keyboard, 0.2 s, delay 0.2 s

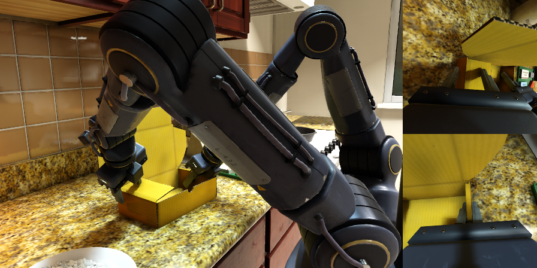R -43 313 886, -52 74 42, 62 0 78, 9. L -183 267 719, -6 79 61, 54 -49 69, 54. Base. Camera 341, 0 19 98, 100 2 0

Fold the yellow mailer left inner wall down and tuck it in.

R> x9 L> d2 f6 w1 k2 q1 j4 x10
